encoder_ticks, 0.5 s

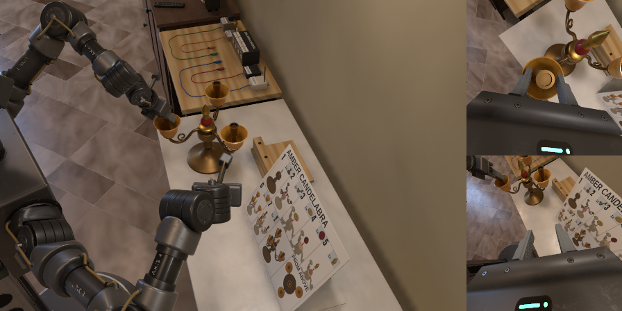R joints 147 76 -113 113 -63 33 -87, 479 -375 376, 46 59 -67, 79 -62 0, 44. L joints 130 1 -119 104 -70 7 29, 564 86 244, 46 18 -87, 37 -93 1, 48. Torso joints 648. Base. Camera 110 -967 1215, 40 57 -72, 82 -58 -1
3726,2912,759,3330,1332,2422,1064,44,3530,2064,699,3234,1252,2127,2382,48,648,0,0,2048

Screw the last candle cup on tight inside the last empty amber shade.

3725,2911,759,3330,1333,2422,1064,44,3509,1978,621,2978,1204,2438,2664,48,648,0,0,2048
